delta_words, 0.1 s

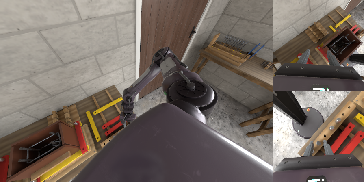R -66 724 205, -7 92 -37, -99 -1 17, 34. L -673 395 6, 8 87 49, 99 0 -17, 60. Base. Camera 810, 0 80 60, 100 0 0

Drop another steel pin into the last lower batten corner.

R down 16 tipaway 0 L right 0 B500500500
